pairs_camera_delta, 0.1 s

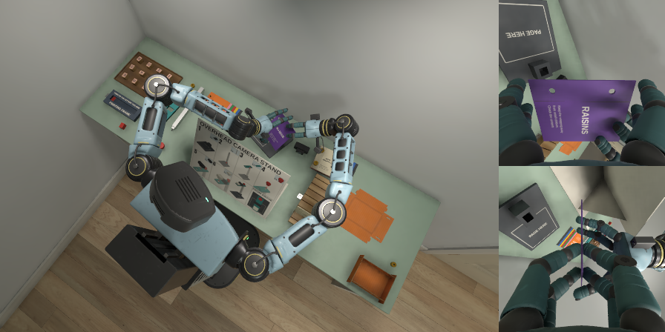R 158 -137 1095, -78 -1 62, -62 14 -77, 0, tips 19 -6 131, 19 7 131, -19 6 130, -19 -7 131. L 106 -159 1140, 63 -13 77, 59 -56 -58, 112, tips 19 76 125, 19 -76 125, -19 -76 125, -19 76 125. Base. Camera 2009, -2 -30 -95

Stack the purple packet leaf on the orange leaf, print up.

R: position x=+0 y=+0 z=+0 thumb thumb_x=+0 thumb_y=+10 thumb_z=-4 index index_x=+0 index_y=-14 index_z=-7 middle middle_x=+0 middle_y=-13 middle_z=-7 ring ring_x=+0 ring_y=+13 ring_z=-6 | L: position x=+0 y=+0 z=+0 thumb thumb_x=+0 thumb_y=-15 thumb_z=+6 index index_x=+0 index_y=+14 index_z=+6 middle middle_x=+0 middle_y=+12 middle_z=+6 ring ring_x=+0 ring_y=-11 ring_z=+6 | base forward=+0 left=+0 turn_left=+0.0
